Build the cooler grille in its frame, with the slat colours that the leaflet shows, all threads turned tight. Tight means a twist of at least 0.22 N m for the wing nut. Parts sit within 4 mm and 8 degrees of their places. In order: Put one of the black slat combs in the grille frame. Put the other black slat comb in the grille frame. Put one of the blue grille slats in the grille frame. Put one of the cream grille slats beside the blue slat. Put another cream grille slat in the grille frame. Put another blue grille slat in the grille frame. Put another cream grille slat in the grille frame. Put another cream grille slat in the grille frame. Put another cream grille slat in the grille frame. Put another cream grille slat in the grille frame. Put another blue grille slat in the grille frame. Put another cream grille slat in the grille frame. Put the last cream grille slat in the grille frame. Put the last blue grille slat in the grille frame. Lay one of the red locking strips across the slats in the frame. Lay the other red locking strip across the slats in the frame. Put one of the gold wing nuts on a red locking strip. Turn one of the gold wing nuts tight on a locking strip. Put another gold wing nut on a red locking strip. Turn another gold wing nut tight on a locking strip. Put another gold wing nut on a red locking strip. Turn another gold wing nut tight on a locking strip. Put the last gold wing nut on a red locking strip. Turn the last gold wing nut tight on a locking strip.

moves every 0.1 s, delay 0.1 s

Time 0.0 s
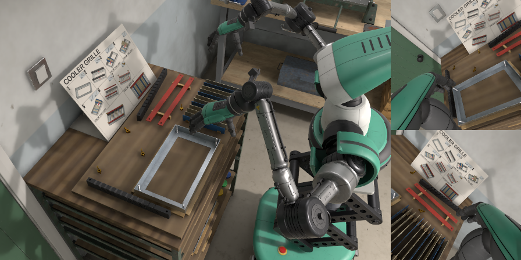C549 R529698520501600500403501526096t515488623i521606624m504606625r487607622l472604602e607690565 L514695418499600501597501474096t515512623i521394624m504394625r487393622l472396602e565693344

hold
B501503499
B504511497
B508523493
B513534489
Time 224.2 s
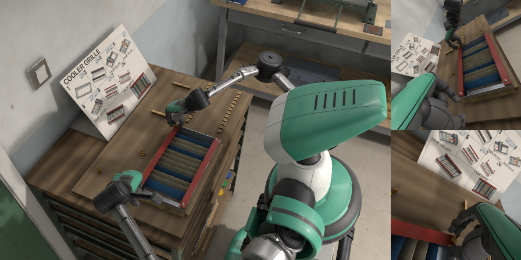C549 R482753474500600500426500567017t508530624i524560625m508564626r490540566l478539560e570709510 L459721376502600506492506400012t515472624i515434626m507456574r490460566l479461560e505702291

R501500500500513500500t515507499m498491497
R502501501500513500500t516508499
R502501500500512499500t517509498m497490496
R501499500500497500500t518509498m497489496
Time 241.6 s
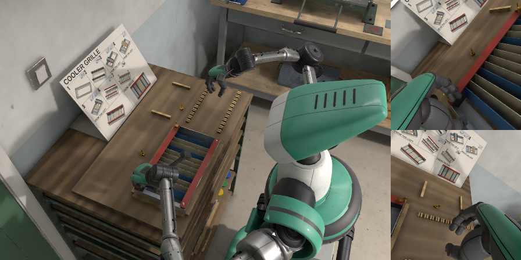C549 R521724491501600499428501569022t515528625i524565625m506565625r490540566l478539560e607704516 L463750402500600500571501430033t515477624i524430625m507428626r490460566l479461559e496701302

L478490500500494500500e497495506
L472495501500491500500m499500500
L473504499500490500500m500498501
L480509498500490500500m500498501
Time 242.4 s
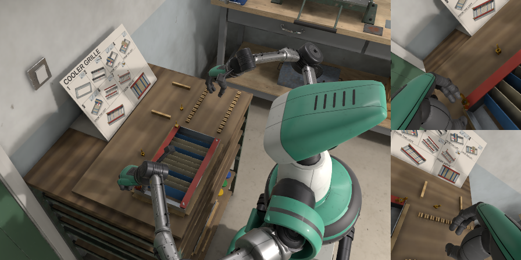C549 R521724491501600500428501569022t515528625i524565625m506565625r490540566l478539560e607704516 L452751403500600501586500449032t515477624i523430625m507430625r490460566l479461559e494699306

L525499516500500500500
L525498504e501495502
L521497492500500500500e506495491
L515495486m500505499e508498485
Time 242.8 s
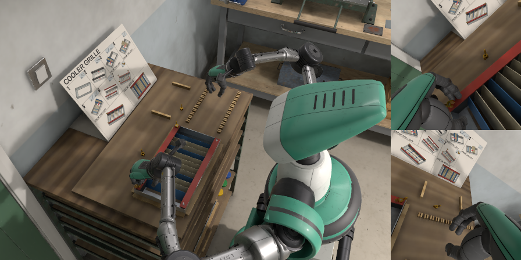C549 R520725491502600499428501569022t515528625i524565625m506565625r490540566l478539560e607704516 L461751408500600501586500449034t515477624i524430625m507425626r490460566l479461559e492698310

L503491487500499500500
L491487492500497500500m499506498
L479489494500494500500m499504499
L473495494500491500500m499500500
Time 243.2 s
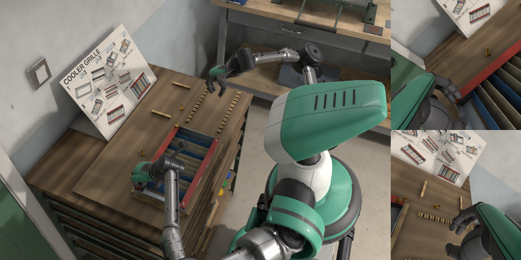C549 R521724491501600500428501569022t515528625i524565625m506565625r490540566l478539560e607704516 L461747404499600501587501452032t515477624i524430625m506431625r490460566l479461559e495697306

L475503492500490500500m500498500
L481510493500490500500
L492513500500490500500m501499500
L503512510499491500500
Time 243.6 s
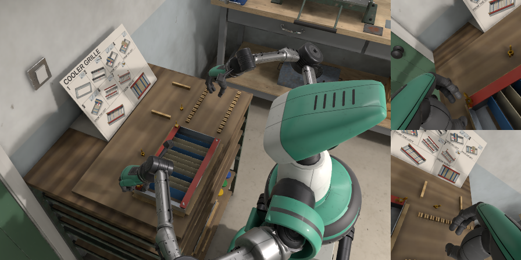C549 R521725491501600500428501569022t515528625i524565625m506565625r490540566l478539560e607704516 L452750401500600501593500464032t515477624i524430625m506430625r490460566l479461559e494697307

L511506520499494500500
L515501526e491492526
L520498521e495492517
L523498510e499493508
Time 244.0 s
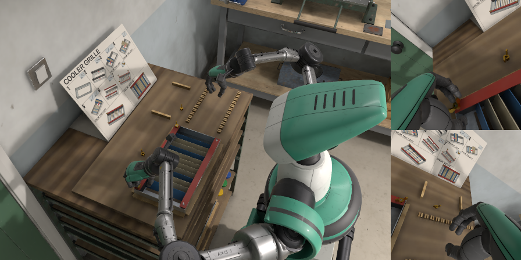C549 R520724491501600500428501569022t515528625i524565625m506565625r490540566l478539560e607704516 L456752409500600500596500471033t515477624i524429625m507429625r490460566l479461559e490696315

L522498497m500502500
L518495490
L507490488500499500500m499506499
L494487490500497500500
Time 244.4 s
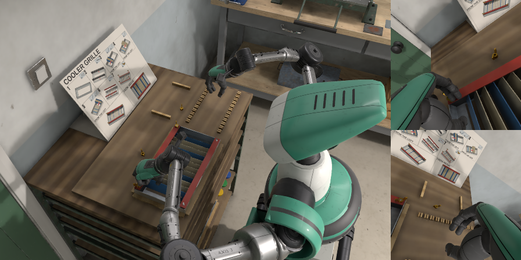C549 R521725491501600499428501569022t515528625i524565625m506565625r490540566l478539560e607704516 L463750408500600500596500471033t515477624i524430625m507428626r490460566l479461559e491694314

L481489489500494500500m499504499
L475495487500491500500m500501500
L477503486500490500500m500499500
L483510489500490500500m500498500
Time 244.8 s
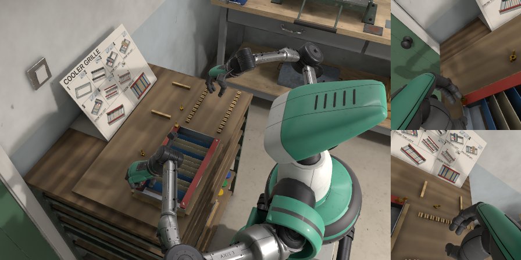C549 R521725491501600500428501569022t515528625i524565625m506565625r490540566l478539560e607704516 L456747403500600501598500480031t515477624i524430625m506432625r490460566l479461559e492694313

L493513498500490500500
L501512510500490500500
L505506523e491495529
L508500530e492492531
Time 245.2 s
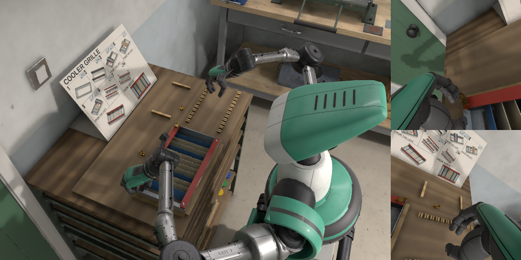C549 R521724491501600500428501569022t515528625i524565625m506565625r490540566l478539560e607704516 L453752404500600501600500494032t515477624i523430625m506430625r490460566l479461559e490696316

L515498525500500501500e495493523
L520498514e498495513
L522497502
L521496495m501505499
